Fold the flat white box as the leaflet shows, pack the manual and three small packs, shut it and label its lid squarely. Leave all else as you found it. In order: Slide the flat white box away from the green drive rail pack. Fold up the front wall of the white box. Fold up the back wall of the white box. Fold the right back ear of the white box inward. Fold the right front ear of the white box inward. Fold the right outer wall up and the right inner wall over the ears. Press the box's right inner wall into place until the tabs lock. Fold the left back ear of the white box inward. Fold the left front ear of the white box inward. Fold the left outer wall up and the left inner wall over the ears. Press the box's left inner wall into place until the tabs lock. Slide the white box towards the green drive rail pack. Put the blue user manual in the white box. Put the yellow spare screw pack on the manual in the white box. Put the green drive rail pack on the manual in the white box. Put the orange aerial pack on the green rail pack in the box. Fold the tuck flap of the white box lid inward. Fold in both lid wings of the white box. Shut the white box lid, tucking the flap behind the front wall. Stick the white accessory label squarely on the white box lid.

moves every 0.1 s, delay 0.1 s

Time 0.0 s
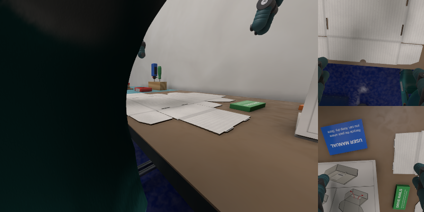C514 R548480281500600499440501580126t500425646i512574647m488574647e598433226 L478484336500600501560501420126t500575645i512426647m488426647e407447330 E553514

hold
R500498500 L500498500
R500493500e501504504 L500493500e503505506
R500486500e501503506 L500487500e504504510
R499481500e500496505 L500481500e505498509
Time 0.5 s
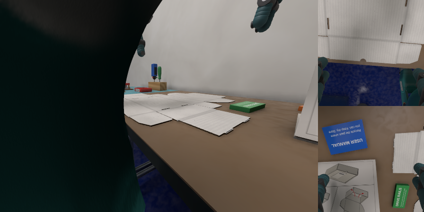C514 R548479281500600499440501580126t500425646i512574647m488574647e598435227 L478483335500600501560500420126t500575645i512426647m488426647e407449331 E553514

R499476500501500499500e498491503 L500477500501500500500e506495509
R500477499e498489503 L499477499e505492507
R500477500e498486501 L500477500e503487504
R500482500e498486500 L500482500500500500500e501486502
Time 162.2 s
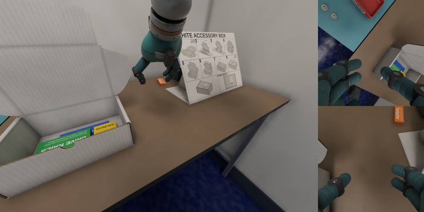C533 R499529338484578560591489539063t500460646i512539647m488539647e578462320 L391505253511590541536458583029t500523646i512478646m488478646e386440155 E472533

R488512552508508499500
R482514551507514501500e468515506
R482514551506516501500e463515504
R485513551505515501500e464516502
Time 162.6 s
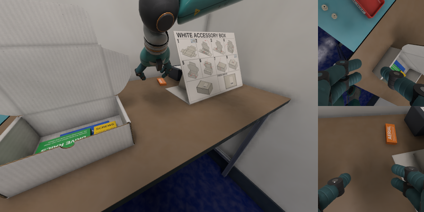C533 R494534359493572569596485525063t500460646i512539647m488539647e571467322 L391505253511591541536458583029t500523646i512478646m488478646e387439156 E472533

R490513552504513502500
R497515553502511501500
R502513554501509501500
R505514552500508501500
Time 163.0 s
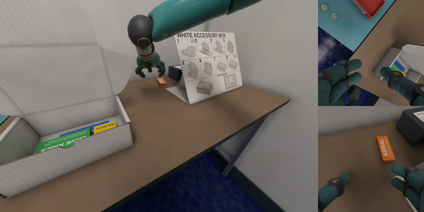C533 R492539383506568573599485506063t500460646i512539647m488539647e557473322 L391505253511591541536458583029t500523646i512478646m488478646e387439156 E472533

R509514546500506500500
R511513540500504500500
R514513534
R517513530500501501500
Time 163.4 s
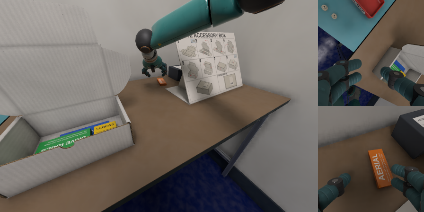C533 R498546404512568572599484499063t500460646i512539647m488539647e547481320 L391505253511591541536458583029t500523646i512478646m488478646e387439156 E472533

R516511525
R513508520
R507505511
hold
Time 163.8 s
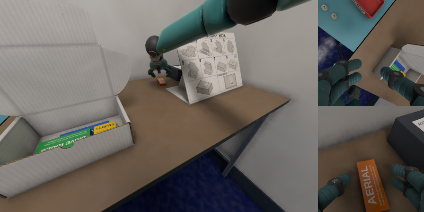C533 R503549413511568572599485498063t500460646i512539647m488539647e544484319 L391505253511591541536458583029t500523646i512478646m488478646e386439155 E472533

hold
hold
R500507499
R500513499
R500515499
